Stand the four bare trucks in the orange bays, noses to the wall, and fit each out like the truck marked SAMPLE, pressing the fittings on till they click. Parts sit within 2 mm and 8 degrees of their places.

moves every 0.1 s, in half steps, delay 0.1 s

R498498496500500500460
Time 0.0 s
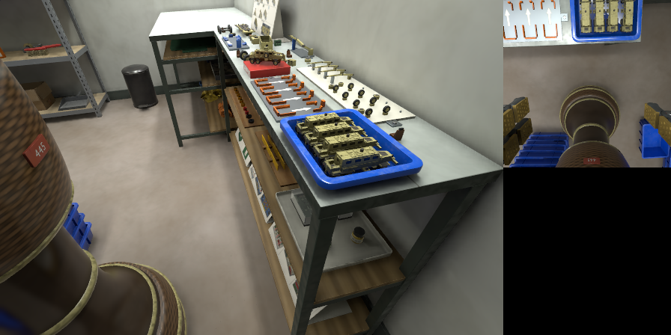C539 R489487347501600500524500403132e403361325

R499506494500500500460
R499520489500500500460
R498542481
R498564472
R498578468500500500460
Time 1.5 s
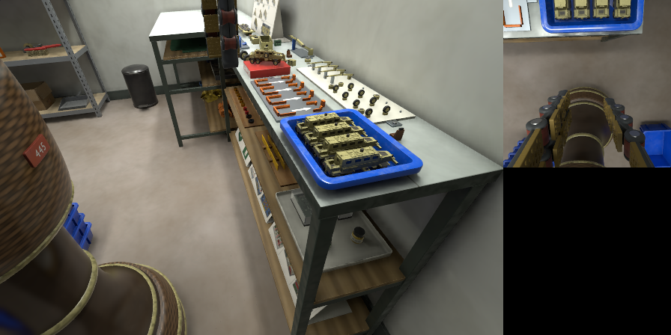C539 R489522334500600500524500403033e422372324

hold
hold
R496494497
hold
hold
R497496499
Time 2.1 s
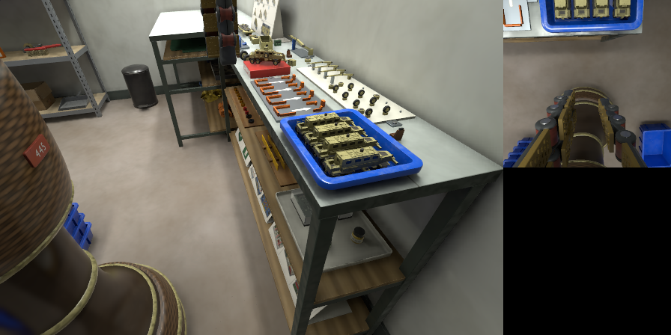C539 R489521334500600500524500403029e421372324

hold
hold
B503502500
B509506500
B517510500
B523514500
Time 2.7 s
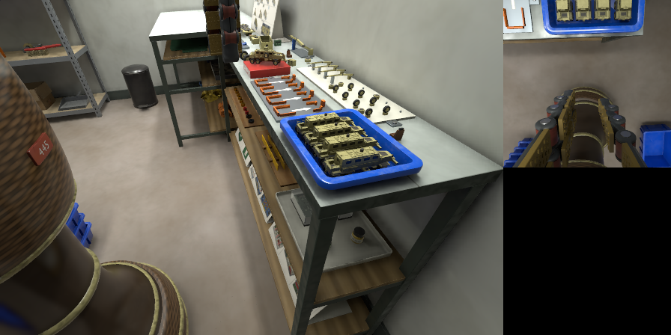C539 R491521336500600501524501403029e425372327

B528518500
B533521500
B536522500
B537523500
B537524500
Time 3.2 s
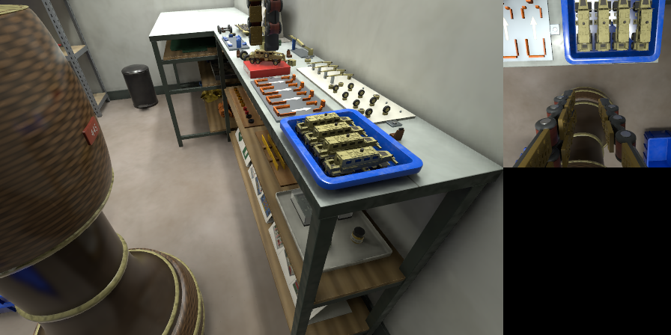C539 R505521350500600500524500403029e436372339

B536523500
B534521500
B530518500
B524515500
B517511501
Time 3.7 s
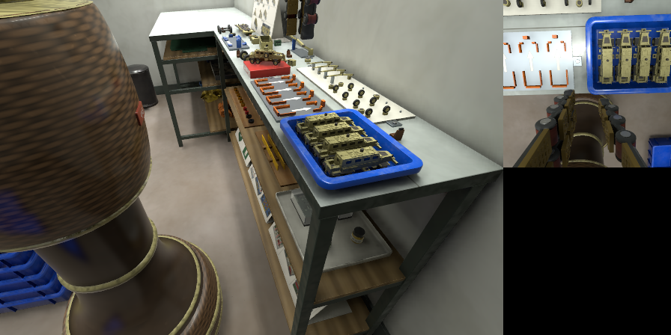C539 R521521367499600500525500403029e453372357

B511507500
hold
hold
hold
R500502500
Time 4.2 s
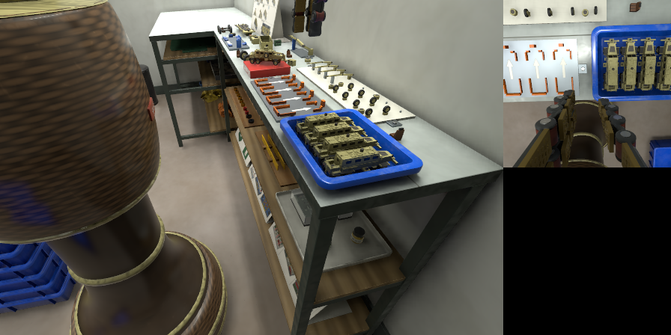C539 R522521369500600500524500403029e455372359

R501518502e510524502
R500534500e507540501
R497546499e509550500
R499544498e510548502
R496542497e510546502
